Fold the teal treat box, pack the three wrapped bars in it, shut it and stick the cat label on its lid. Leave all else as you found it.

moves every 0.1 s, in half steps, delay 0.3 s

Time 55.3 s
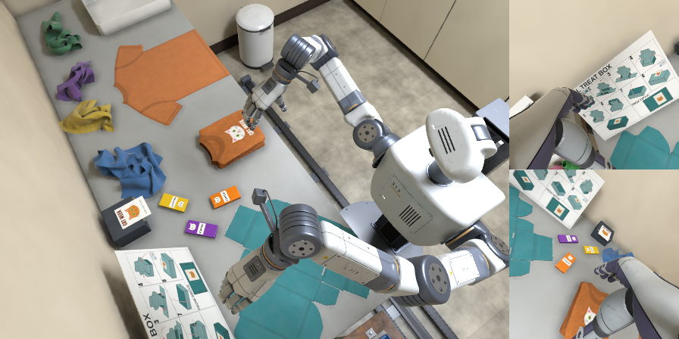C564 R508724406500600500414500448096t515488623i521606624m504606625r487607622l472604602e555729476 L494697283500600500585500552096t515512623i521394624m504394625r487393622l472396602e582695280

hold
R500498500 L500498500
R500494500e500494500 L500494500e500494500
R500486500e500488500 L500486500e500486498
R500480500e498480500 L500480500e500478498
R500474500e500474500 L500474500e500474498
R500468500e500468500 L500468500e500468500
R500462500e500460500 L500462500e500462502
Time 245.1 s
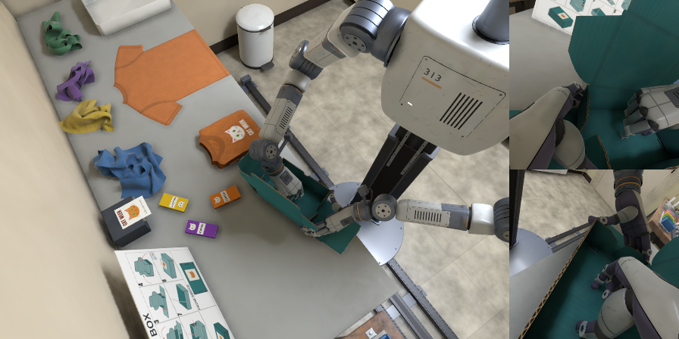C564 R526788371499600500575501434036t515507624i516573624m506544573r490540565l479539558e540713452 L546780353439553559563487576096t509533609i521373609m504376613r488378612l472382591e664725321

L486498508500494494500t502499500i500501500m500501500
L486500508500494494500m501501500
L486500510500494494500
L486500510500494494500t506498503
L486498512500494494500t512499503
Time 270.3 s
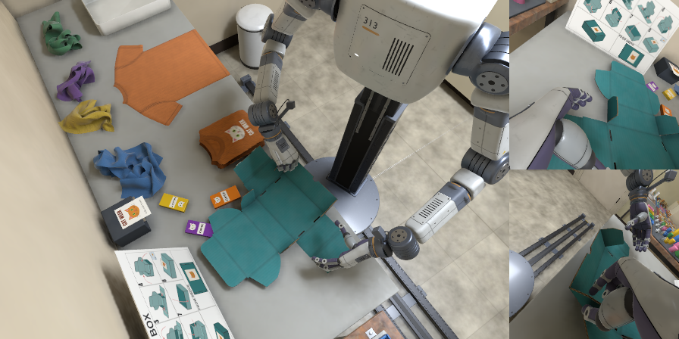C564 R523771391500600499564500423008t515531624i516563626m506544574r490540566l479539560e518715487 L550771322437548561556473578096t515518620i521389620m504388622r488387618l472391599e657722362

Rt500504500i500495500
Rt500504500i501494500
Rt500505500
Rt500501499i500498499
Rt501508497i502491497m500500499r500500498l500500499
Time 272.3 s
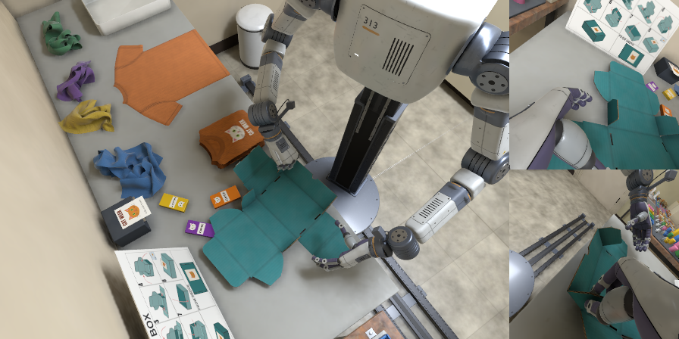C564 R523771391500600499564500423000t514540624i517552625m506544564r490541557l479541552e518715487 L550771322437548561556473578096t515518620i521389620m504388622r488387618l472391599e657722362

R504516502
hold
hold
hold
hold
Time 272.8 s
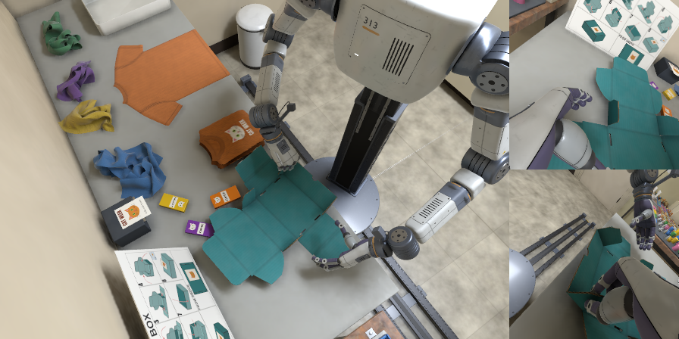C564 R524776391500600499564500423000t515540624i517552625m506545563r490542556l478542551e519716487 L550771322437548561556473578096t515518620i521389620m504388622r488387618l472391599e657722362

R498510502502494500500
R496518504502492500500
R494518502500494500500
R496512500e504504496
hold
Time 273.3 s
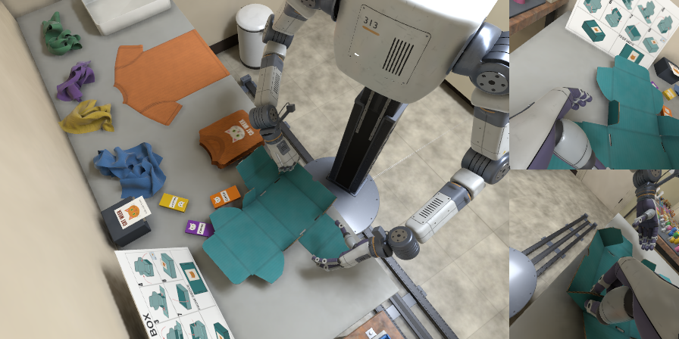C564 R524777392500600500566500425000t515540624i517552625m506545563r490542556l478542551e518716487 L550771322437548561556473578096t515518620i521389620m504388622r488387618l472391599e657722362

hold
hold
R492508494508498492500
R486508490514496484500
R482508488518498480500
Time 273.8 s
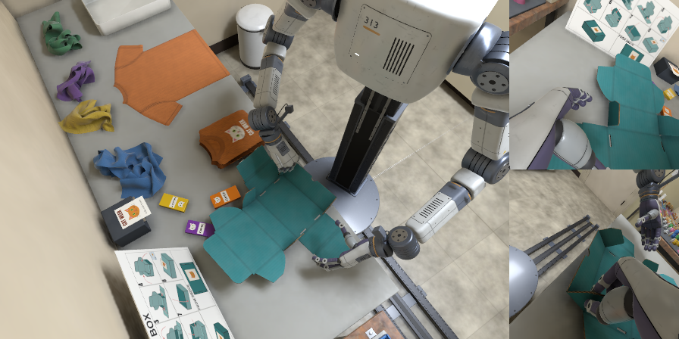C564 R524778392500600500567500426000t515540624i517552625m506545563r490542556l478542551e519716486 L551771322437548561556473578096t515518620i521389620m504388622r488387618l472391599e657722362

R482508488520500480500
R482510488520500480500
R482510490522500478500
R482512492522500478500
R484512492518500482500
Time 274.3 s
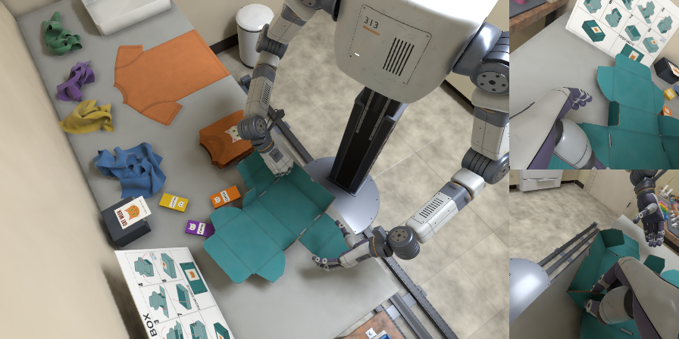C564 R522778389517597515568500427000t515540624i517552625m506545563r490542556l478542551e512719476 L551771322437548561556473578096t515518620i521389620m504388622r488387618l472391599e657722362

R488512494506500494500
R492512498492500508500
R492510500486500518500
R494512500484500520500
R492514500484500520500
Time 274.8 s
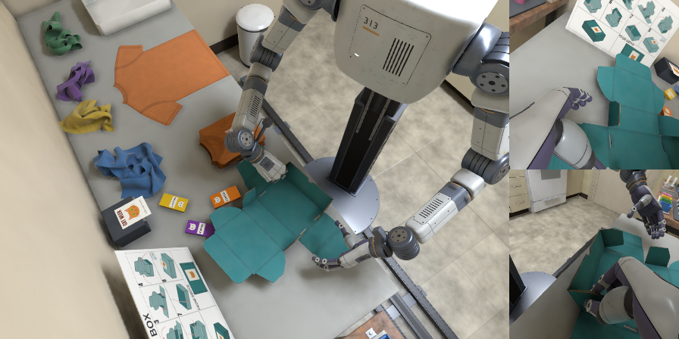C564 R519778387526594523568499427000t516540624i517552625m506545563r490542556l478542551e508720469 L550771322437548561556473578096t515518620i521389620m504388622r488387618l472391599e657722362

R492514500484500518500
R492514500484500518500
R494514500484500518500 L498502504
R494518500486500518500 L490504524500494500500
R494520500490500514500e520500512 L481510548502488498500
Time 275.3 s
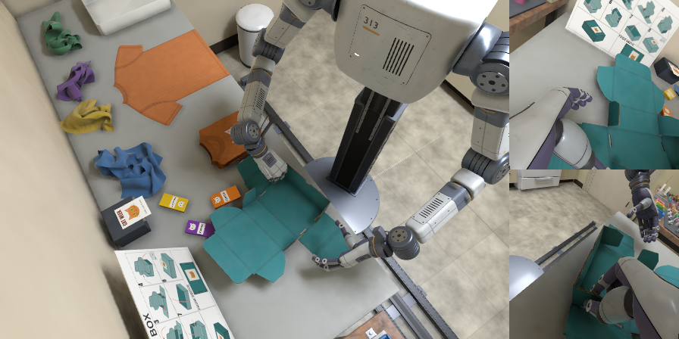C564 R517779386510599508568499427000t516540624i517552625m506545563r490542556l478542551e511719475 L550771322437548561556473578096t515518620i521389620m504388622r488387618l472391599e657722362

R496516502494500508500 L477512560504486496500
L477510556502488496500
L483506534
L494502510500498500500
hold
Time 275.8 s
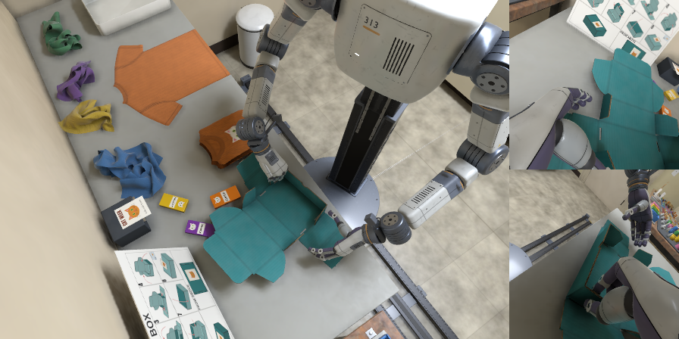C564 R515780385500600499568499427000t516540624i517552625m506545563r490542556l478542551e514718478 L546773333433548556548470583096t515518620i521389620m504388622r488387618l472391599e656723373

hold
hold
hold
L488510512494496506500
R502510504 L476516520486494512500
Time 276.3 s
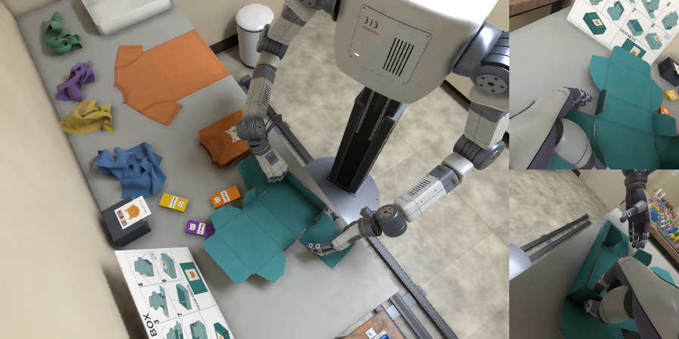C564 R515780385500600499568499427000t515540624i517552625m506545563r490542556l478542551e514718478 L545773335432548556547470583096t515518620i521389620m504388622r488387618l472391599e655723374

L480518518484496516500
L488518508486500518500
L496518500488502516500
L500516498490502512500
L500510498492500506500e498502500
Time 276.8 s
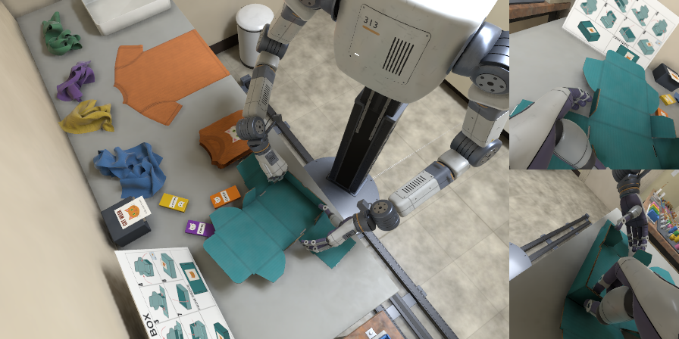C564 R515781385500600499568499427000t515540624i517552625m506545563r490542556l478542551e514718478 L541777338426546549548484587096t515518620i521389620m504388622r488387618l472391599e655724375

L500506502t494499500
Lt491499500
Lt490499500
R500500500500500500500 Lt489499500
Lt487499500
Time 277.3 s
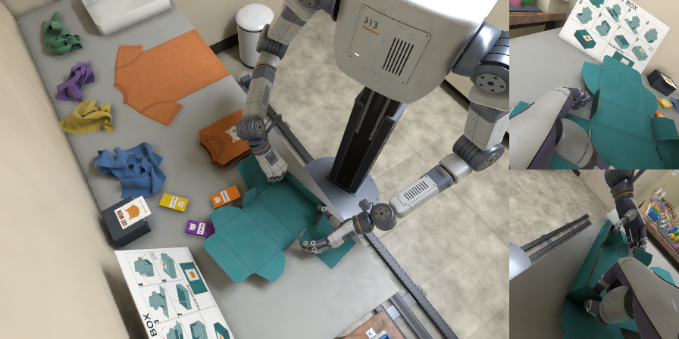C564 R515781385500600499568499427000t515540624i517552625m506545563r490542556l478542551e514718478 L541778337424545547548491587096t522519620i521389620m504388622r488387618l472391599e655724373

Lt486498500
Lt485497500
R500500500 Lt485496499
Lt484496499
hold
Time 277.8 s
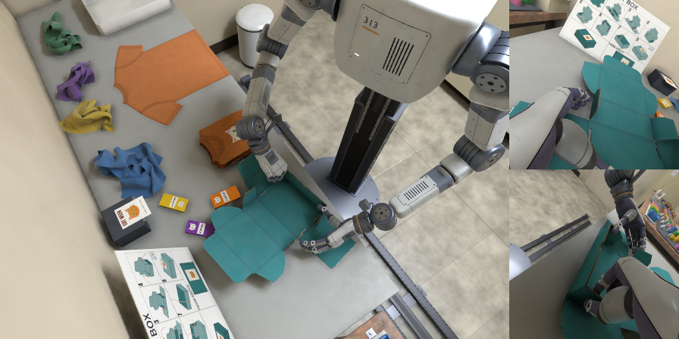C564 R515780385500600499568499427000t516540624i517552625m506545563r490542556l478542551e514718478 L541778337424544547548490587096t520520619i521389620m504388622r488387618l472391599e655723373

Lt484497500
Rt502517493r500501500 Lt484497500
R500504500t501508497i501491496 L500506502t483496500
R502508502t500499500i500501500r500499500 L500508502
R502508502502498500500t500498500i500502500r500499500 L500510502
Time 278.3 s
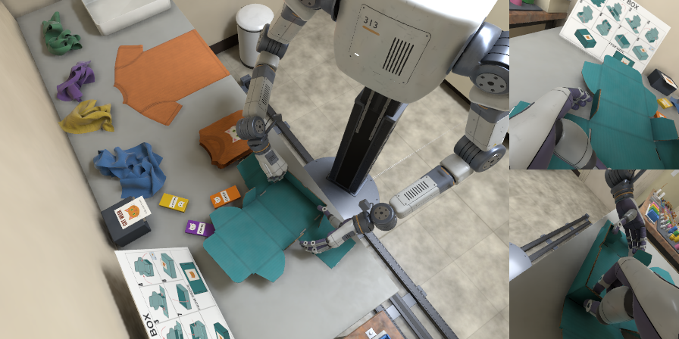C564 R515780385500600499568499427000t516540624i517552625m506545563r490542556l478542551e514718478 L541778337424544547548490587096t518520619i521389620m504388622r488387618l472391599e655723372

Rt501496500i500504500 Lt483494499
Rt500489500i499512499m500499503r500499502l500499501 Lt482494499
R498498498t500493500m500500504r500499504l500499503 Lt481494499
R500480498t499490500i498513500m500497505l500499503
R500454498t499497500i499504500m500499506r500499506l501499505 Lt481495499
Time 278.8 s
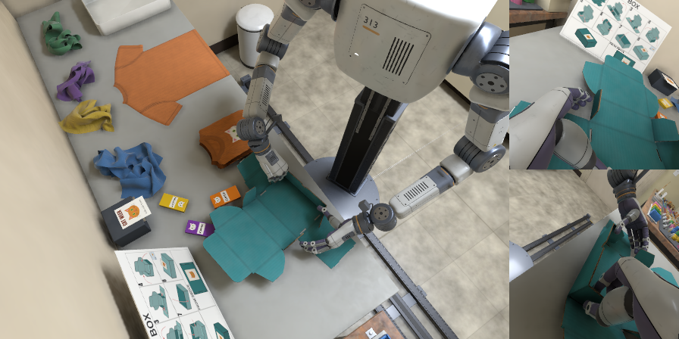C564 R515782385500600500569500427002t516534624i516558625m506545563r490541557l478541551e514718478 L541778337424544547548489587096t518518620i521389620m504388622r488387618l472391599e655723372

R494442494t500495500i500504500m500500504l500499503 Lt480495499
R486440488502500498500i500502500m500501504r500500504l500500503 Lt480496499
R464452471508502492500r500500502l500500502
R439476451512502486500m500500502r500500502 Lt479495498
R423492437516500484500m500500502l500500501e453508403
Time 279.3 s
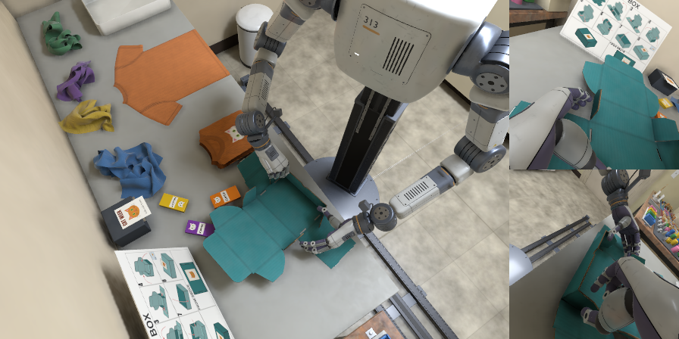C564 R514770384501600500569500427017t515525624i515570625m506543571r490540564l478540557e510717479 L541778337424544547548489587096t517518620i521389620m504388622r488387618l472391599e655723372

R419496433516500482500l501500501
R421496433516500482500
R421498435516500484500
R443498451510500488500 Lt479495498
R472500478
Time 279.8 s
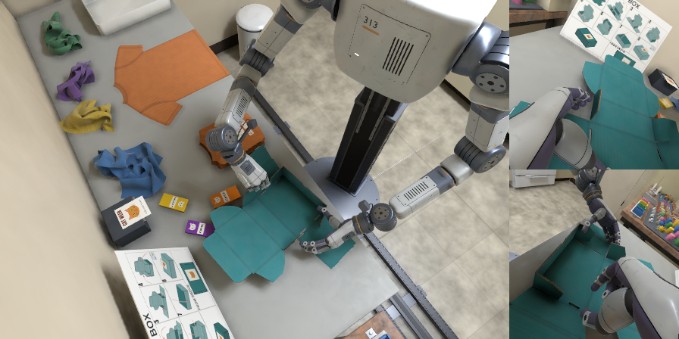C564 R496766370515598514568500427018t515524624i515571625m506543574r490540566l479540559e497717454 L541778337424544547548489587096t516518620i521389620m504388622r488387618l472391599e655723372

R496502496502500500500
hold
hold
R498512500t500503500i500497500
R498528502498502502500t500509498i501491498m500500498r500501498l500500499
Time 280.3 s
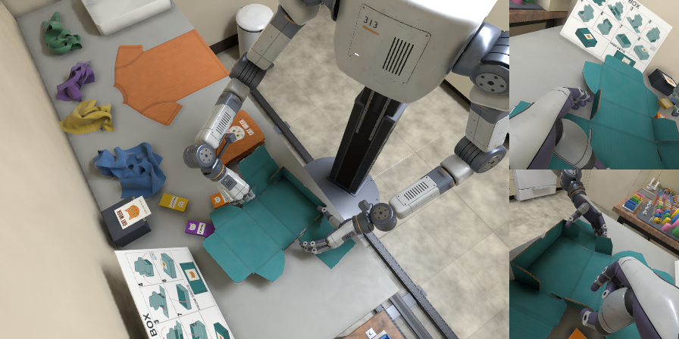C564 R489766364520596519568500427018t515524624i515571625m506543574r490540566l479540559e493714443 L541778337424544547548489587096t516518620i521389620m504388622r488387618l472391599e655723371

R500536504t500504500i500496500m500500501r499500500l500499501
R500532502t500502501i500498501
R500528498t500500501i500499501r500500501l500500501
R500526496m500501500 Lt479496498
R500520498t501509498i501490498m500500498r500501498l500501498 Lt479496498
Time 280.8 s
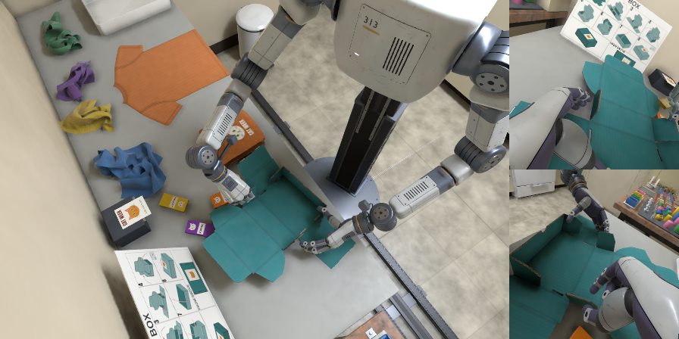C564 R489772365520596518568500426010t515529624i515566625m507543574r490540566l479539560e494715443 L541778337424544547548489587096t516518620i521389620m504388622r488387618l472391599e655723371

Rt500504499i500495499m500500499r500500499l500500499 Lt479495499
Rt500510497i501490497m500500497r500500498l500500498
Rt499496501i499503501m500500501r500500501l500499501
Rt500499502i500501502
Ri500501502 Lt479492499
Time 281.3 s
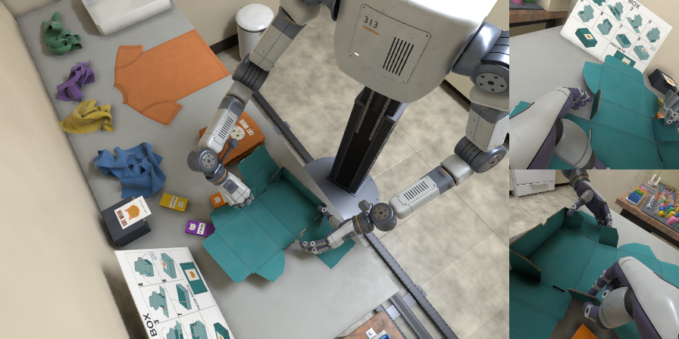C564 R489776365520596518568500426000t516536623i516557624m507543573r490540565l478539558e495716443 L541778337424544547548489587096t516520619i521389620m504388622r488387618l472391599e655723371

Rt500503501i500496501 Lt479491499
Rt500505500i501495500
Rt500506500i501494500 Lt479491499
Rt500506500i501495499
Rt500502499i500497499 Lt479492499
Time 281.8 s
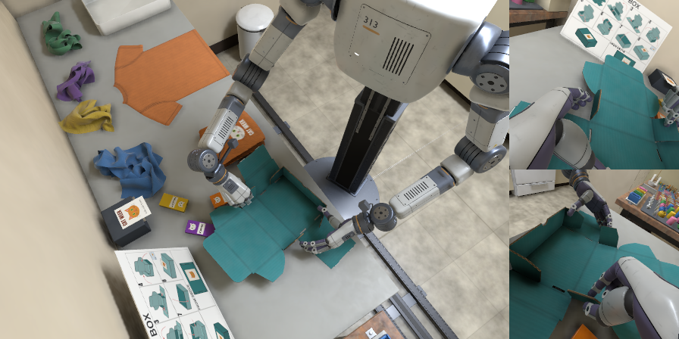C564 R489776365520596518568500426000t515536625i516556626m507543574r490540566l478539559e495716443 L541778337424544547548489587096t516519619i521389620m504388622r488387618l472391599e655723371

Rt501509496i501490496m500500498r500500499l501501499
Rt502516493i503483493m500500497r500500497l501501497
Rt502520492i504480491m500500497
Rm500500497r500500497l501500497
Rm500500497r500500497
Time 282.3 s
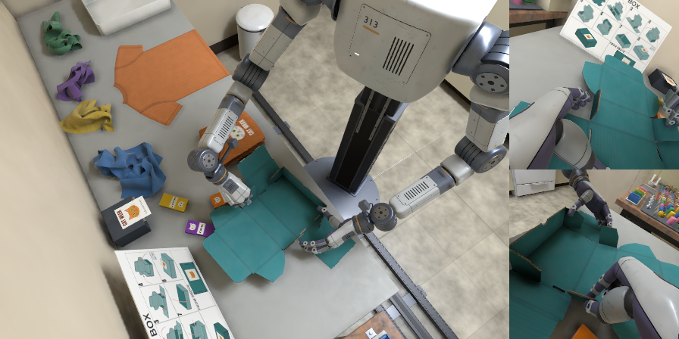C564 R489776365520596518568500426000t515539624i517553626m507543572r490540565l479539558e495716443 L541778337424545547548489587096t515518620i521389620m504388622r488387618l472391599e655723371

Rm500500497l500500498 Lt478493498
Rt503519492m500500497r500500497l500500498
R500504498
R502506500500500502500m500500497r500501497l500501498
Lt477495498
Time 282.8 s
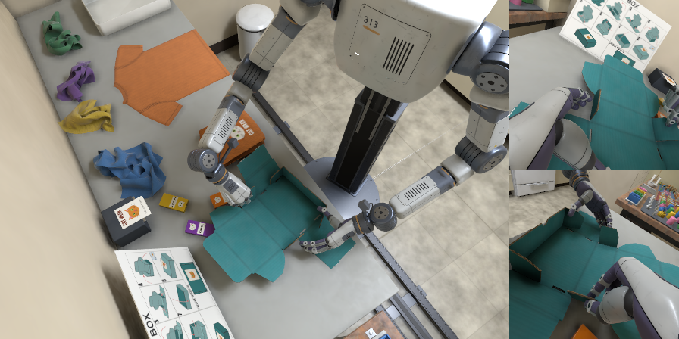C564 R489776365520596518568500426000t515540624i516552625m507543568r490540560l479540554e495716443 L541778337424545547548490587096t516517620i521389620m504388622r488387618l472391599e655723371

hold
R500502500500500500500m500501498r499501498l500501499 Lt477495498
hold
hold
R500502498500500502500
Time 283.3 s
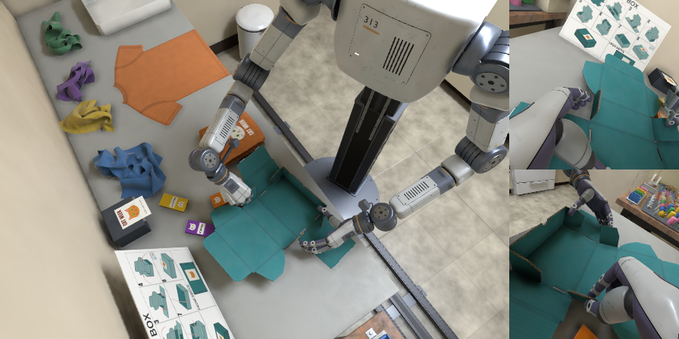C564 R489776365519597517567500426000t515540624i516552625m507544564r490541557l478541552e496716443 L541778337424545547548490587096t516519620i521389620m504388622r488387618l472391599e655723371

R506502504494500508500
R512500508486500516500
R516500512482500520500m500501499r500501499l500501499 Lt478491499
R518500514482500520500
R518500512484500520500
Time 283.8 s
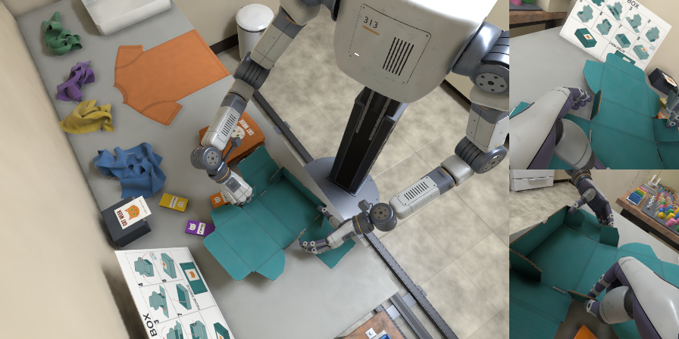C564 R490776366513598512567500426000t515540624i516552625m507544563r490542556l478541551e497717448 L541778337424545547548489587096t516520619i521389620m504388622r488387618l472391599e655723371

R518502512484500520500
R518504512482500520500 Lt479492499
R518506512482500520500
R518506512482500520500
R516508512484500520500
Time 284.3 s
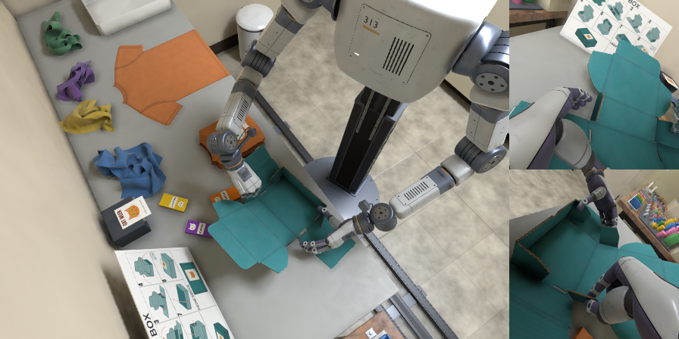C564 R494775368495600495567500426000t515540624i516552625m507545562r490543555l478542551e503719463 L541778337424544547548489587096t516518620i521389620m504388622r488387618l472391599e655723371

R516510512486500518500
R516510510488500514500e532502532
R514510508e524502520 Lt480493499
R514510508e514502510
R512512506502500498500
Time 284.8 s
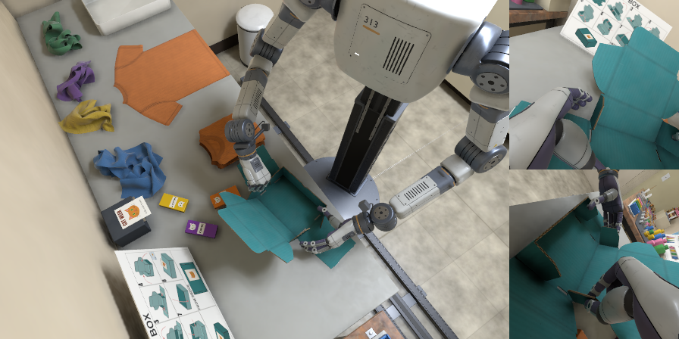C564 R498775371478595480567500426000t515540624i516552625m507545562r490543555l478542551e510719474 L541778337424544547548489587096t515518620i521389620m504388622r488387618l472391599e655723371

R512514506
R512514506504500498500
R512516506
R510516506 Lt480494499
R510516506502500498500
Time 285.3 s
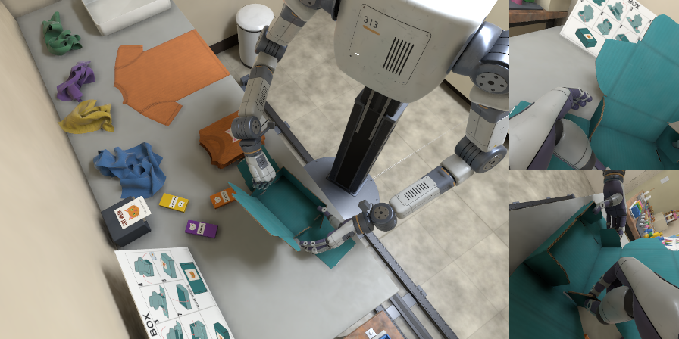C564 R501776373478595480567500426000t515540624i516552625m507545562r490543555l478542551e513719476 L541778337424544547548489587096t515518620i521389620m504388622r488387618l472391599e655723371

R510520506
R510524506 Lt481493499
R504520502502500498500
hold
Lt481493499
